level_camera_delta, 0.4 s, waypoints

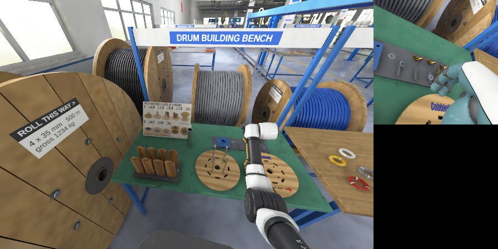R 398 570 512, 0 100 0, 50 0 87, 53, tips 15 13 124, 23 81 125, 6 81 125, -10 40 66, -22 39 59. Base. Head 12 39. Camera 1564, 0 63 78, 100 1 0

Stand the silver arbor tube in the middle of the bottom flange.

R501500499500500500500t500500500i500500500m500500500r500500500l500500500 B536602624
